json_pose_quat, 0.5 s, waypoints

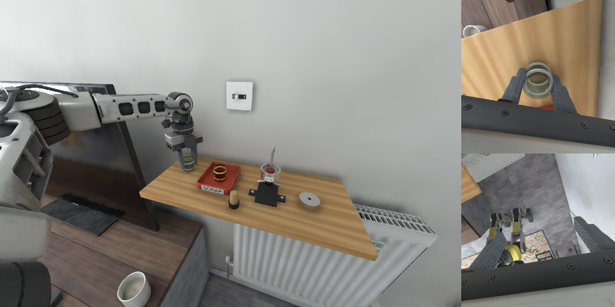R 341 -390 1299, 0 0 -100, 0 -100 0, 110. L 469 403 979, 0 0 -100, 95 -30 0, 40. Base. Head 28 28. Camera 120 43 1270, 78 42 -47, 47 -88 0
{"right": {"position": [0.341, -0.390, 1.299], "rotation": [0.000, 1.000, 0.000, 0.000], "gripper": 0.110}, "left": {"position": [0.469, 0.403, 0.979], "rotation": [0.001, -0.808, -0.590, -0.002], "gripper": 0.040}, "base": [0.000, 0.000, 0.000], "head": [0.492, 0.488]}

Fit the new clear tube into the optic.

{"right": {"position": [0.342, -0.390, 1.299]}, "left": {"position": [0.468, 0.388, 1.059], "rotation": [0.001, -0.808, -0.589, -0.003], "gripper": 0.000}, "base": [-0.001, 0.000, 0.000], "head": [0.489, 0.488]}
